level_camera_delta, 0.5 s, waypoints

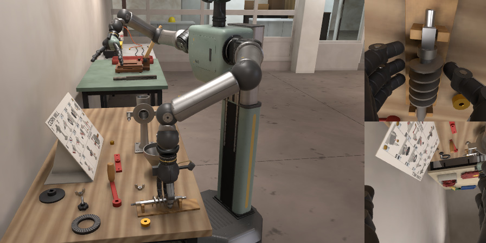R -389 298 1668, -9 66 -75, 99 1 -11, 126, tips 0 -75 145, 23 74 147, 0 74 147, -23 74 147. L -45 654 951, 0 100 0, 23 0 -97, 47, tips 0 32 144, 23 -34 146, 0 -33 146, -23 -33 146. Base. Camera 696, 0 36 93, 100 -1 0

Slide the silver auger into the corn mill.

R500500500 L500503500500500500499t500499501i500504500m500503500r500503500
